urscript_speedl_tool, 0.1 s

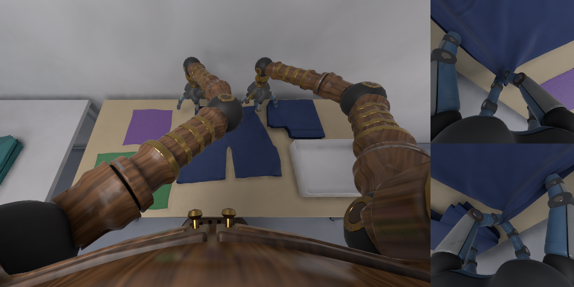R 247 825 682, 8 100 0, -3 1 100, 0, tips 0 -11 173, 119 0 176, 1 9 172, -116 0 177. L -105 817 674, 0 100 0, 3 0 -100, 0, tips 0 11 183, 116 0 177, 0 -8 183, -116 0 177. Base. Camera 1705, 0 89 46, 100 0 0

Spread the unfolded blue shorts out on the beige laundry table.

speedl(in_tool([0.004, 0.005, 0.016, 0.00, 0.00, 0.00]), a=5) # right
rq_move(255) # right
set_thumb([0.000, 0.000, 0.000]) # right
set_index([0.000, 0.000, 0.000]) # right
set_middle([0.000, 0.000, 0.000]) # right
set_ring([0.000, 0.000, 0.000]) # right
speedl(in_tool([0.000, -0.017, 0.036, 0.00, 0.00, 0.00]), a=5) # left
rq_move(255) # left
set_thumb([0.000, 0.000, 0.000]) # left
set_index([0.000, 0.000, 0.000]) # left
set_middle([0.000, 0.000, 0.000]) # left
set_ring([0.000, 0.000, 0.000]) # left
set_base([0.000, 0.000, 0.00])
